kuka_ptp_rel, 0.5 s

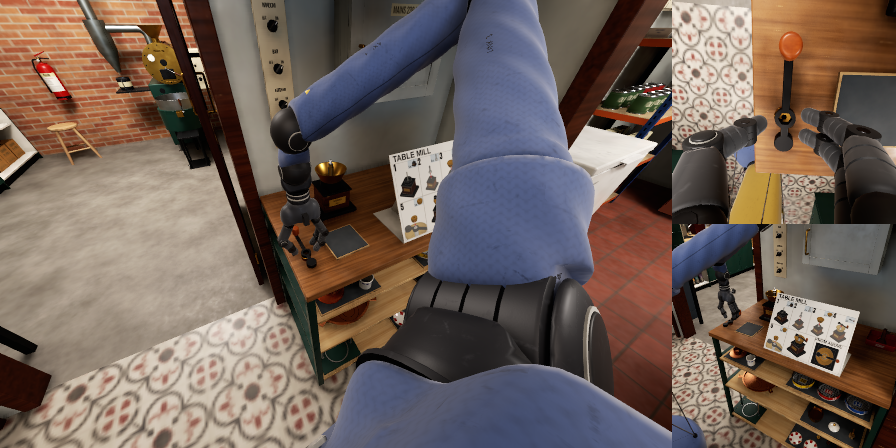R joints -36 129 27 135 -58 11 -92, 538 -366 55, 0 0 -100, -32 -95 0, 43, tips 0 -34 177, 15 31 178, -15 32 178. Torso joints 601. Base. Head -46 40. Camera 113 -68 576, 53 -55 -65, -72 -70 0

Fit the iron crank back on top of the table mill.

PTP_REL {A1 -2.22, A2 0.12, A3 -0.61, A4 -0.20, A5 1.28, A6 -2.33, A7 -0.18}
GRIP(43.5)
